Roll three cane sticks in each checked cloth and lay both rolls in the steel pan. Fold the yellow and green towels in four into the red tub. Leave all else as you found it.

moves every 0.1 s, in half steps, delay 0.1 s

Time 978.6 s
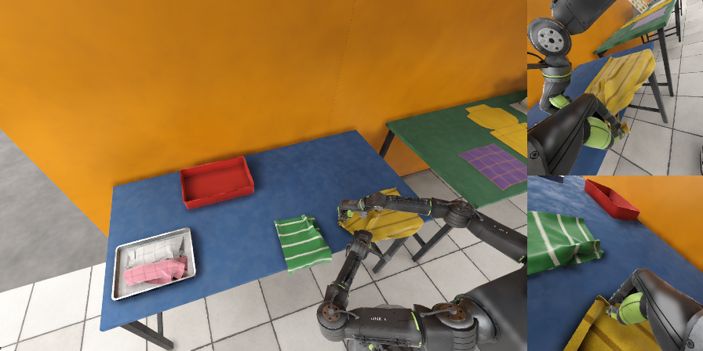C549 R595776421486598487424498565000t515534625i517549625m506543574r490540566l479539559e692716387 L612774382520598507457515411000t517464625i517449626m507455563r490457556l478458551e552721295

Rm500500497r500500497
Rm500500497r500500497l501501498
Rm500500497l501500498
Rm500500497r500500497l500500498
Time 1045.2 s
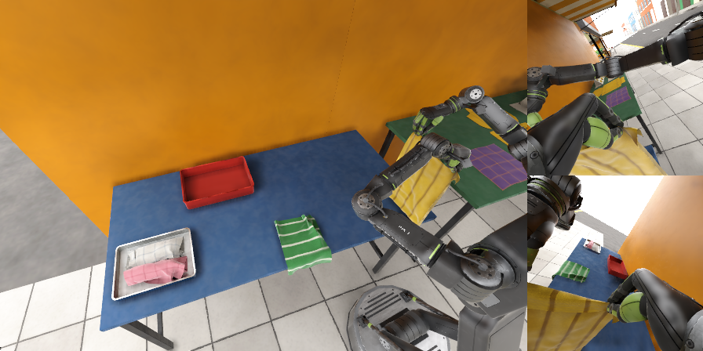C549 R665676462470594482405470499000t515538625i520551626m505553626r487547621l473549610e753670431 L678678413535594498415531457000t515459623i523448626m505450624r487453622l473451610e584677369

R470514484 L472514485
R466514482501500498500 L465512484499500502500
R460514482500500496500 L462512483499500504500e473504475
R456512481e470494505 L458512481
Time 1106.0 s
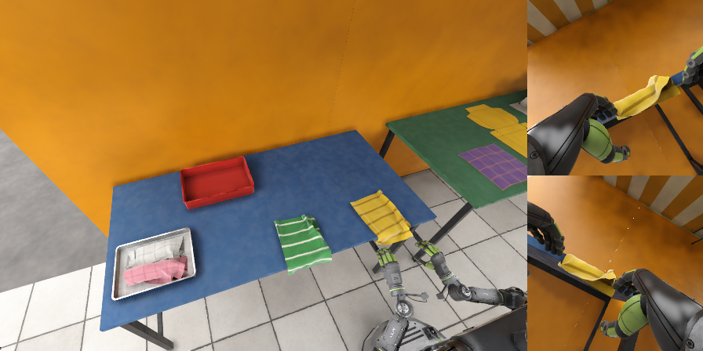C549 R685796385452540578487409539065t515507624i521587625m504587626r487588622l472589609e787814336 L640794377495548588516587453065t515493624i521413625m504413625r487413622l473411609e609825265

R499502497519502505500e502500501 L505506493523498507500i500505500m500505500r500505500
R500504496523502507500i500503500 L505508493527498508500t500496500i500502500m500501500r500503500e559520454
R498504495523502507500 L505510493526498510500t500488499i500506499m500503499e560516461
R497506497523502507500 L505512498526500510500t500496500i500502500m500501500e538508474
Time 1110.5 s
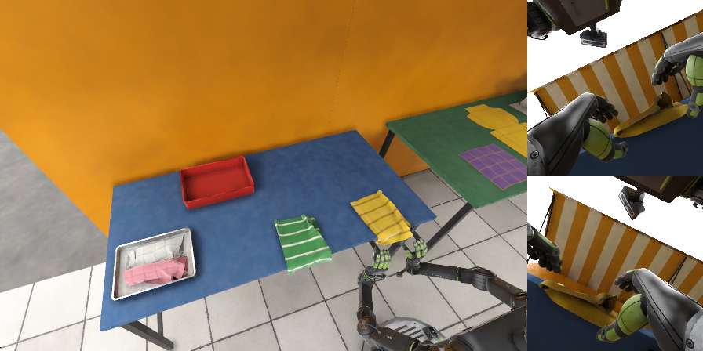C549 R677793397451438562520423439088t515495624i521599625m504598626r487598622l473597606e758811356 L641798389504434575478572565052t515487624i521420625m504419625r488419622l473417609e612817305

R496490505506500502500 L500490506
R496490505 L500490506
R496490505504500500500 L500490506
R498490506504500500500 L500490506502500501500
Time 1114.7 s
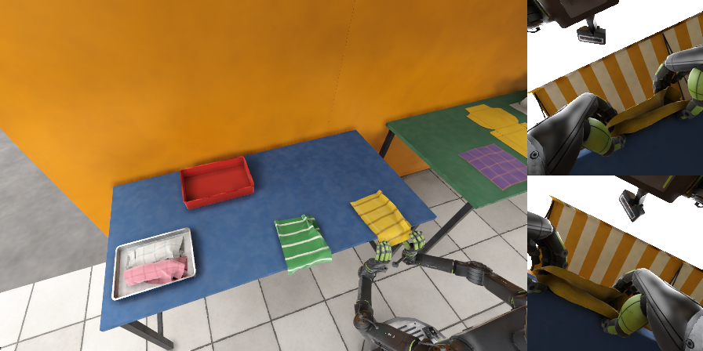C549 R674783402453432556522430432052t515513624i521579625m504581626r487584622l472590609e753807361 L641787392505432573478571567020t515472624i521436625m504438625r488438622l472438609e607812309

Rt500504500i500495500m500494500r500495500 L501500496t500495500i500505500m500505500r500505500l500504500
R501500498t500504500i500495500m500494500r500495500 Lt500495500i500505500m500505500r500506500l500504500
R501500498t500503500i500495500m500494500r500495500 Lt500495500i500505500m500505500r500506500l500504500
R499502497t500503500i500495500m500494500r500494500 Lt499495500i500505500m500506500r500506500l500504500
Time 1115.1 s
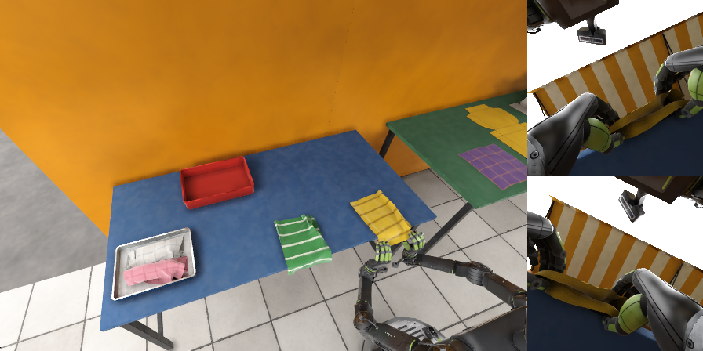C549 R674784402453432556522430432042t515517624i521574625m504575626r487578622l472590609e753807361 L641788392505432573478571567011t516468624i521441625m504444626r488444622l472442609e607812309

Rt500503500i500495500m500494500r500494500 L501500498t499495500i500505500m500506500r500506500l500504500
R501500498t500498500i500495500m500494500r500494500 Lt500495500i500505500m500506500r500506500l500504500
R503502499i500495500m500494500r500494500 Lt500495500i500506500m500505500l500505500
Ri500495500m500494500r500494500 Lt500494500i500506499m500504499
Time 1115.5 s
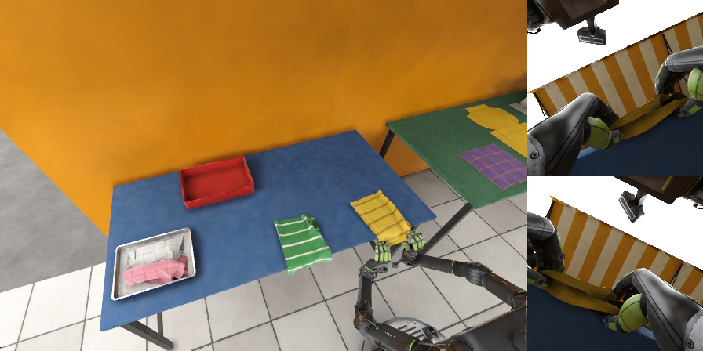C549 R674784402453432556522430432033t515520624i521568625m504568626r487571622l472590609e753808361 L641788392505432573478571567000t515463625i521446626m504450626r487451622l472447609e607812309

R501500498i500495500m500494500r500494500 Lt500493500i500506499
R499500497i500495500m500494499r500494500 Lt501490497m500504497
Ri500495500m500494499r500494499 Lt502477491i499513495m501508496
R501500498i500495500m500494500r500494499 Lt504464482i498519491m501511494
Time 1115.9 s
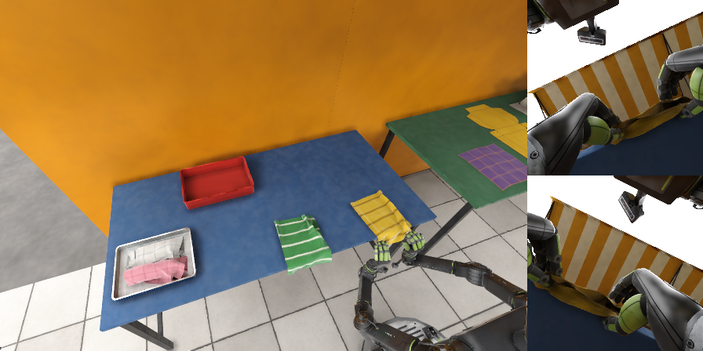C549 R674785402453432556522430432029t515517624i521562625m504561626r487564622l472590609e753808361 L641788392505432573478571567000t515463626i521449626m504451627r487453622l472451609e607812309

Ri500495500r500494500 Lt505460479i497521490m501512493
R501500498i500495500m500495500r500495500
Ri500494500m500494500r500495500 Lm502510494
R500500500i500494500r500494500 Lt504462480
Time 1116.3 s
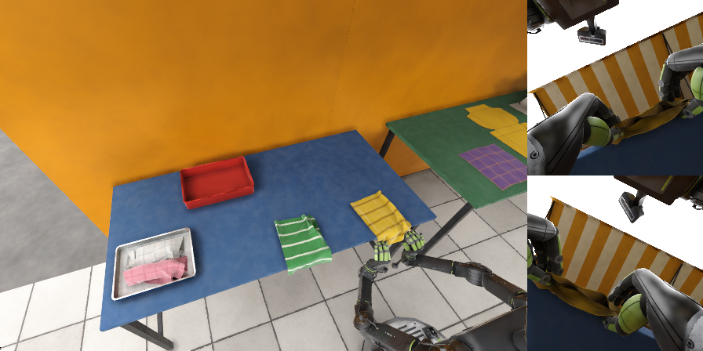C549 R674785402453432556522430432023t515517624i521555626m504554626r487556622l472590609e752808361 L641788392505432573478571567000t516461625i522449626m506452626r488453622l472451609e607812309

Ri500494499m500495500r500495500 Lm499512493
Rt500503500i500495499m500498500r500494500
R501498498t501517498i499493497m500496498r500495500
Rt502530493i499487494m500494496l501499500
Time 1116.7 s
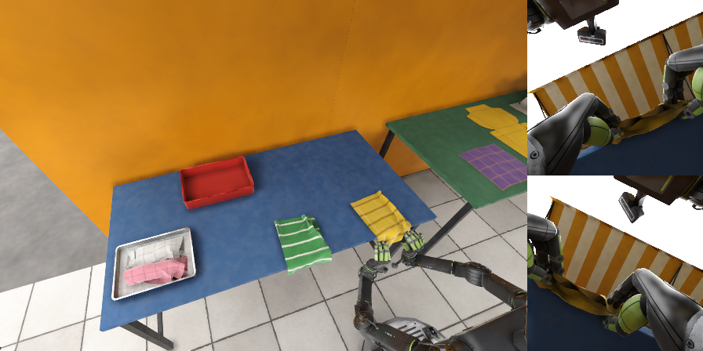C549 R674786402453432556522430432017t515517624i521549625m504549626r488551622l472590609e752808361 L641788392505432573478571567000t516461625i522449626m506452626r488453622l472451609e607812309

Rt503537487i498482491m501490494
Rt503529488m501491495l500498500
Rl500498501
Rt503528488i497485492m502494497l500498501
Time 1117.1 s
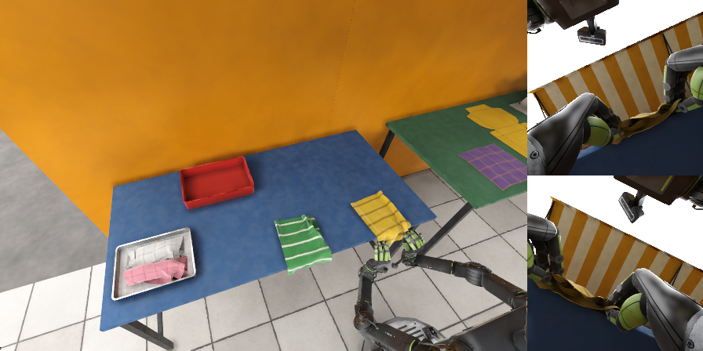C549 R674786402453432556522430432000t515533622i521545624m503543623r488547622l472588609e752808361 L641788392505432573478571567000t516461625i522449626m506452626r488453622l472451609e607812309

Rt503529488
Ri498484491l501500500
Rt503529487l500501500
hold
Ri498482491
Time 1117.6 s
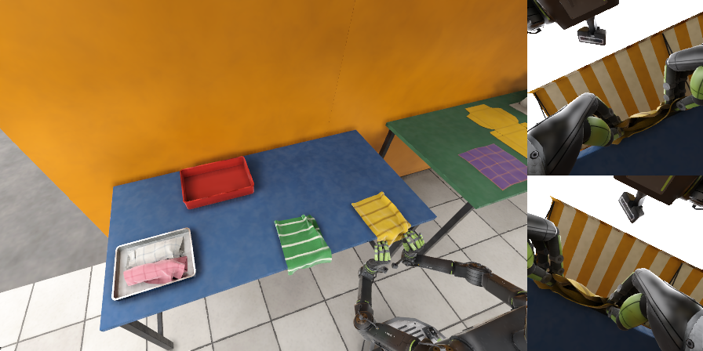C549 R674786402453432556522430432000t515534623i521546624m503544623r488547622l472588610e752808361 L641788392505432573478571567000t516461625i522449626m506452626r488453622l472451609e607812309

hold
R501496498494500498500 L500494496494500498500
R501492496487500495500 L500490494487500495500
R502488494483498493500 L500488494483502495500
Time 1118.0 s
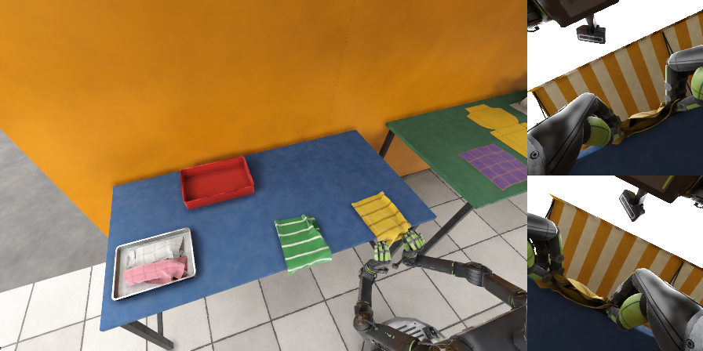C549 R674785402452435559521426436000t515534623i521546624m503544623r488547622l472588610e755808360 L641787392504436576479574564000t516461625i522449626m506451626r488453622l472451609e606813306

R504486495481498493500 L502484494481502495500
R503486497481500493500 L502484494481500495500
R501484496481498493500 L501482492483500495500
R502480494483498493500 L500480494483502495500
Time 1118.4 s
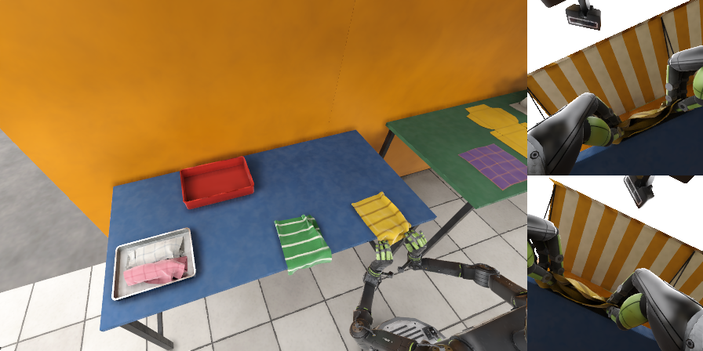C549 R674783401448445566518418446000t515534623i521546624m503544623r488547622l472588610e761808359 L641785391502446584482582554000t516461625i522449626m506451626r488453622l472451609e602813302

R502480494483498493500 L500480494481502495500
R503478497480500492500 L500476494479500494500
R504474495475500492500 L500474494478500491500
R503472493475500492500 L503470493476500491500
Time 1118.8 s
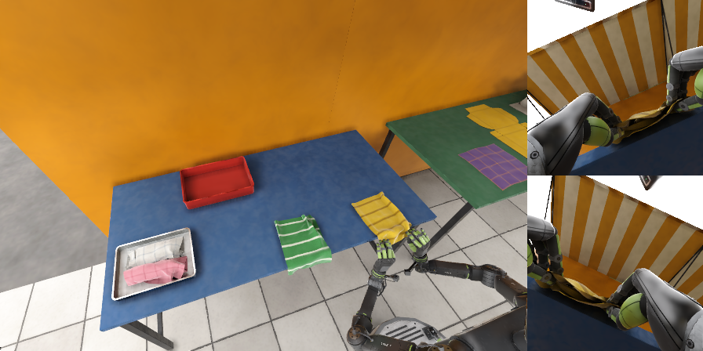C549 R674779401445461574513409462000t515534623i521546624m503544623r488547622l472588610e770807357 L641781391500461592488592538000t516461625i522449626m506451626r488453622l472451609e596813294

R502470494475500492500 L501468492475500492500
R502468494473500492500 L500468494475500492500e493506469
R502466494474500490500 L501466496475500492500
R503468499476500491500 L501468496475500492500
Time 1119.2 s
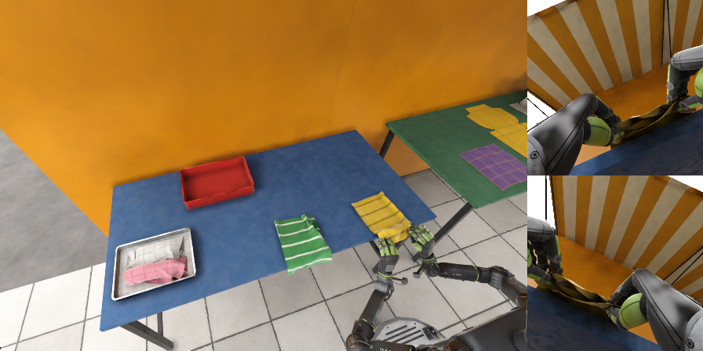C549 R674773400443481580506402481000t515534623i521546624m503544623r488547622l472588610e775806356 L641775390498480598494598520000t517460625i523449626m506451626r488453622l472451609e595813288

R502470501477500493500 L498470499475500492500
R499472502477500493500 L497472503478500491500
R498472506477500493500 L499470504478500491500
R497470507477500493500 L498470506477500493500
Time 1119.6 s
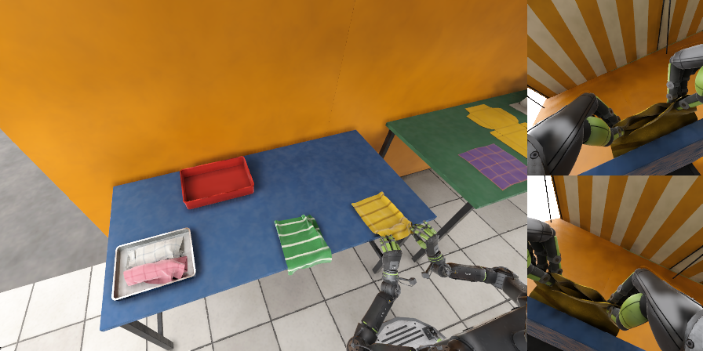C549 R674768401442498582500400498000t515534623i521546624m503544623r488547622l472588610e777806356 L641769391498499600500600501000t517460625i523448626m506451627r488453622l472451609e596815286

R497470507477500493500 L497470507477500493500
R498470510475500492500 L496470511477500493500
R497468514473500492500 L495468513473500492500
R493466517472500489500 L493468517471500491500
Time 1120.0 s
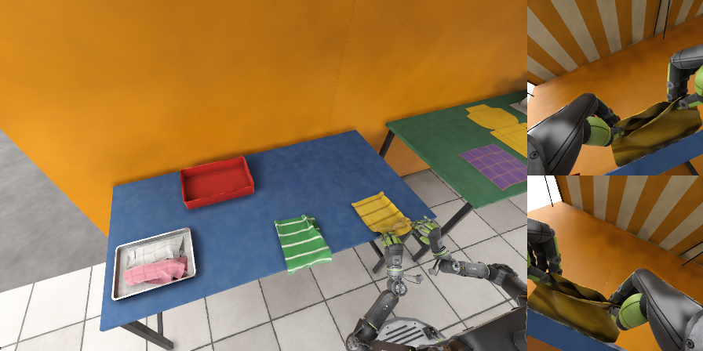C549 R674763403443514581496401514000t515534623i521546624m503544623r488547622l472588610e776803358 L640764393498514599505599486000t517460625i523448626m506451627r488453622l472451609e595813290

R492466520472500489500 L494468521471500491500
R491466522471500491500 L492468525471500491500
R492466525471500491500e483444543 L492468525471500491500e477438553
R491466524471498491500 L492468525471500491500e480436552
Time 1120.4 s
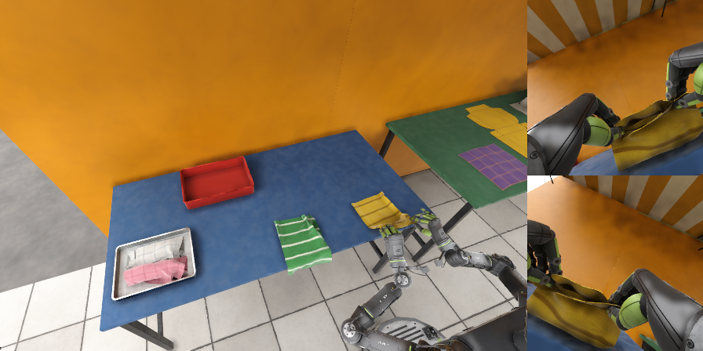C549 R672757408445535576489407535000t515535623i521546624m503544623r488547622l472588610e772795366 L639758397500535594512593465000t517460625i523448626m506451627r488453622l472451609e590803301

R491468524471498491500 L492470525471500491500e489442549
R492470520471500491500 L493472523471500491500
R494472521476500491500 L494472521475502492500
R493472519478500491500 L494472521477502493500
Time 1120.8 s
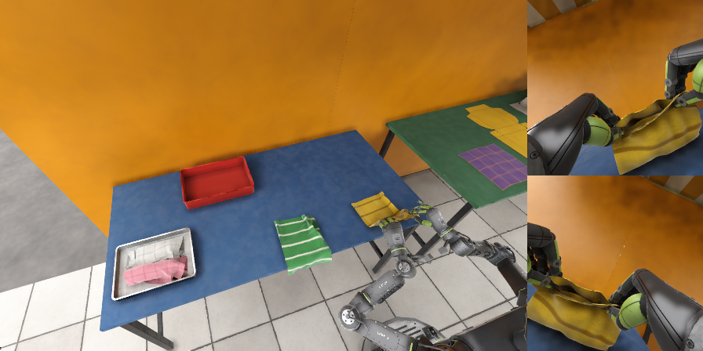C549 R670751413448554566482417553000t515535623i521546624m503544623r488547622l472588610e768783374 L637753403503554584518583447000t517460625i523448626m506451627r488453622l472451609e587790312

R493474519477500493500 L492474520477500493500
R493474519477500493500 L492474520477500493500
R492474520477500493500 L494474521479500494500
R492476520479500494500 L494474521479500494500
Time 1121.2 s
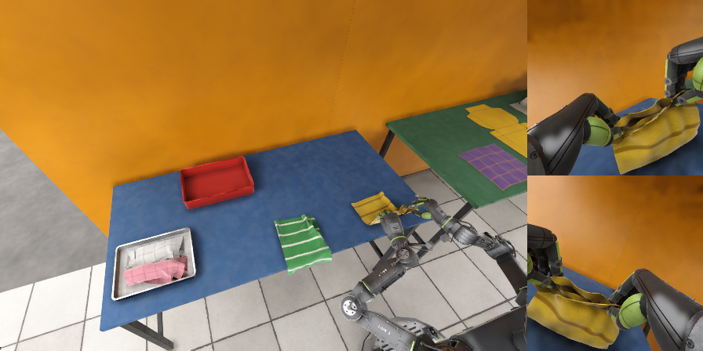C549 R669746417451567556478429567000t515535623i521546624m503544623r488547622l472588610e763774378 L636748407507567574522571433000t517460625i523448626m506451627r488453622l472451609e588780319

R494476521480500492500 L491476522477500493500
R495476519478500491500 L493478523477500493500
R493478519477500493500 L494478521479498494500
R492480520479500494500e478460507 L492478520479498494500
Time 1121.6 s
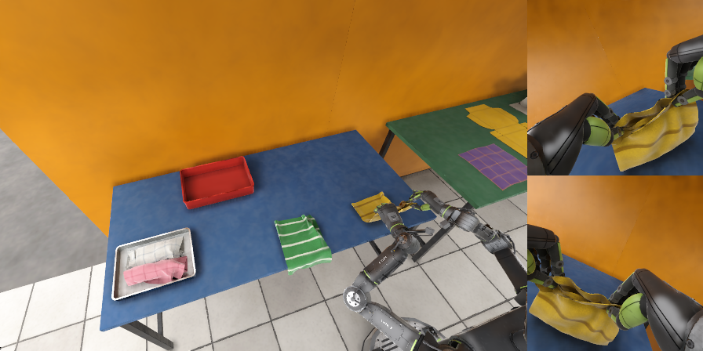C549 R667742422455578543474443578000t515535623i521546624m503544623r488547622l472588610e757765381 L634744412511579561526557422000t517460625i523448626m506451627r488453622l472451609e590771325

R494478521480498492500 L492480520479500494500
R495480519478500491500 L494480521480500492500
R493484519477500493500 L492482520480500492500
R495486513484500496500 L495486513484500496500
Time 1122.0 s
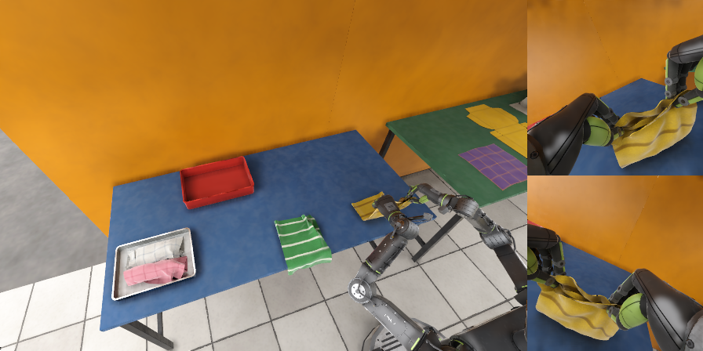C549 R666739426460587529471458586000t515535623i521546624m503544623r488547622l472588610e752756382 L633740416516587547528542414000t517460625i523448626m506451627r488453622l472451609e594763331

hold
hold
hold
hold
